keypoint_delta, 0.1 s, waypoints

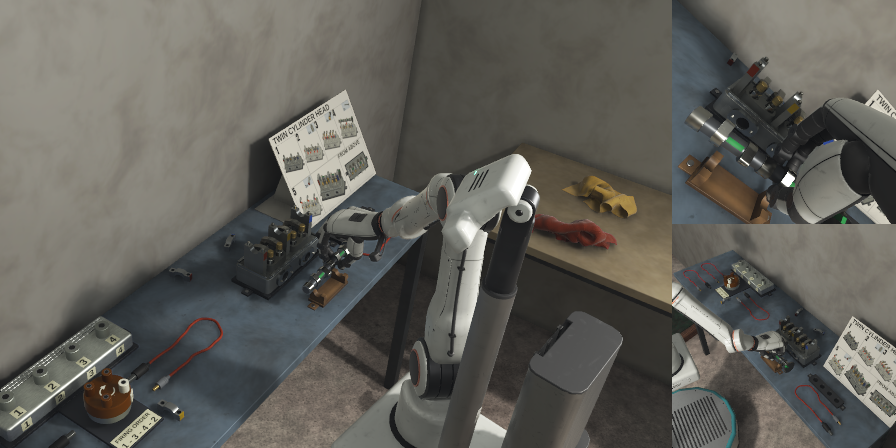R 107 1216 1516, -12 97 22, -84 -22 49, 19, tips 21 47 176, 34 85 178, 9 90 176, -14 59 80, -31 59 73. Base. Camera 2146, 5 59 81, 100 -9 0

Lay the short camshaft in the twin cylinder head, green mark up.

R467452520504498498528508485t505534487i497482493m499487494r500502498l501500500 B500500500
